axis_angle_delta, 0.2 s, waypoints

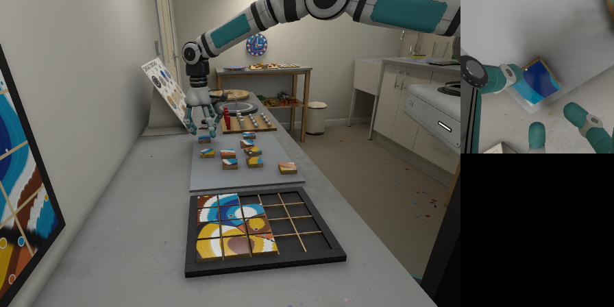R 772 -138 57, -1 1 -100, 95 30 -1, 56, tips 0 -36 147, 113 -36 130, 21 29 147, -22 29 147, -112 -36 129. Camera 451 714 364, 23 -88 -41, -97 -24 -4

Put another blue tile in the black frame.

position: 0.1 -0.1 -0.6; rotation: -0.57 -0.82 -0.02 0.4; index: 0.0 0.1 0.0; middle: 0.0 0.0 0.0; ring: 0.0 0.0 0.0; little: 0.0 0.0 0.0
